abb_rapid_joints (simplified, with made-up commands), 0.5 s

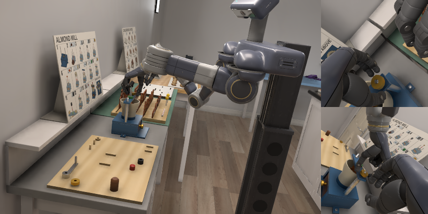R joints 58 48 -28 84 98 -102 -58, 471 -283 216, 22 48 -85, 31 79 53, 20, tips 15 30 124, 21 64 125, 4 64 125, -12 65 122, -28 67 109. L joints -12 97 -95 69 64 -74 71, 517 -174 179, 0 0 -100, -97 25 0, 37, tips 15 -21 125, 24 -73 126, 7 -73 125, -10 -40 66, -22 -39 60. Torso joints 590. Base. Camera 272 1210 549, 7 -95 -29, -99 -11 13
T_ROB_R: MoveAbsJ [57.9,47.7,-27.9,84.3,97.8,-102.3,-58.1], v10, fine, tool0;
T_ROB_R: g_MoveTo 19.5;
T_ROB_R: Set_thumb [14.6,29.7,124.1];
T_ROB_R: Set_index [21.0,64.4,125.5];
T_ROB_R: Set_middle [4.1,64.0,125.5];
T_ROB_R: Set_ring [-12.4,64.6,121.7];
T_ROB_R: Set_little [-27.6,66.8,109.4];
T_ROB_L: MoveAbsJ [-11.9,97.4,-95.0,68.7,63.7,-74.3,71.5], v10, fine, tool0;
T_ROB_L: g_MoveTo 37.0;
T_ROB_L: Set_thumb [14.7,-20.8,124.8];
T_ROB_L: Set_index [23.7,-72.9,125.5];
T_ROB_L: Set_middle [6.5,-72.7,125.5];
T_ROB_L: Set_ring [-9.8,-40.4,65.9];
T_ROB_L: Set_little [-21.7,-39.1,59.7];
Set_torso [589.7];
Set_base [0.0,0.0,0.0];

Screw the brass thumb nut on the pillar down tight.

T_ROB_R: MoveAbsJ [57.9,47.7,-27.9,84.2,97.8,-102.3,-58.1], v10, fine, tool0;
T_ROB_R: g_MoveTo 19.7;
T_ROB_R: Set_thumb [14.7,29.4,124.2];
T_ROB_R: Set_index [21.0,64.4,124.7];
T_ROB_R: Set_middle [4.1,64.8,124.7];
T_ROB_R: Set_ring [-12.4,64.6,121.8];
T_ROB_R: Set_little [-27.6,67.4,109.2];
T_ROB_L: MoveAbsJ [-11.9,97.4,-95.0,68.6,63.7,-74.2,71.3], v10, fine, tool0;
T_ROB_L: g_MoveTo 5.2;
T_ROB_L: Set_thumb [17.0,-50.7,116.5];
T_ROB_L: Set_index [22.2,-56.1,122.0];
T_ROB_L: Set_middle [5.6,-56.9,120.9];
T_ROB_L: Set_ring [-9.8,-40.4,62.9];
T_ROB_L: Set_little [-20.7,-39.1,56.7];
Set_base [-0.2,0.1,0.0];
